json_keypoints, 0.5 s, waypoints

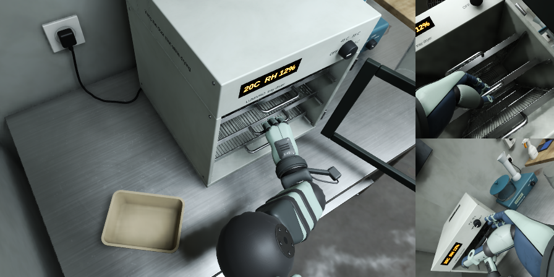R 428 -245 413, 62 78 3, 72 -56 -41, 81, tips 13 -10 103, 18 89 104, 3 90 105, -11 90 102. L 587 -108 141, 67 -38 -63, -69 0 -73, 2, tips 13 -33 105, 18 -51 106, 3 -44 106, -10 -43 102. Camera 315 295 787, 43 -32 -85, -52 -85 6
{"right": {"points": [353.3, -338.4, 410.2, 391.8, -216.5, 434.2, 464.1, -272.6, 392.4], "thumb": [12.5, -10.3, 103.3], "index": [17.8, 89.0, 104.3], "middle": [3.3, 89.6, 105.3], "ring": [-10.6, 89.9, 102.2]}, "left": {"points": [506.5, -61.6, 216.8, 579.5, -107.8, 132.8, 594.3, -107.7, 148.5], "thumb": [12.9, -33.3, 104.9], "index": [17.8, -51.0, 105.9], "middle": [3.5, -43.9, 105.8], "ring": [-10.5, -43.4, 102.5]}}

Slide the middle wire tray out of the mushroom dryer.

{"right": {"points": [352.8, -338.3, 410.4, 391.3, -216.4, 434.3, 463.7, -272.5, 392.7]}, "left": {"points": [431.2, -61.5, 217.3, 504.7, -107.7, 133.9, 518.5, -107.7, 148.4], "thumb": [18.4, -70.3, 79.7], "index": [16.2, -23.4, 91.7], "middle": [4.5, -33.0, 98.9], "ring": [-9.6, -35.1, 99.8]}}
